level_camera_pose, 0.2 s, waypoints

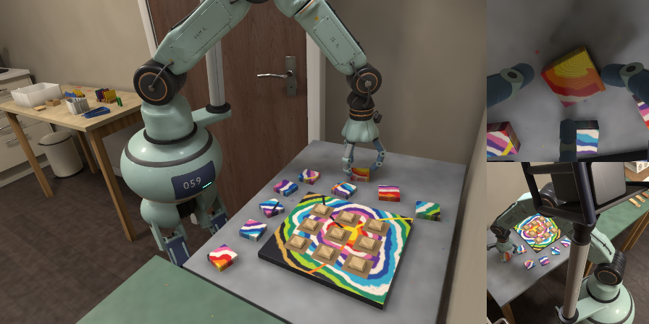R 278 486 806, 1 100 0, 20 0 -98, 68, tips 0 -42 147, 36 21 146, -36 21 147. Base. Camera 525, -5 48 88, 99 11 0
R569622451501600500520500402068t500500500i500500500m500500500 B500500500

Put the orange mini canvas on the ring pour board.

R570622451501600499520499402068t500499500
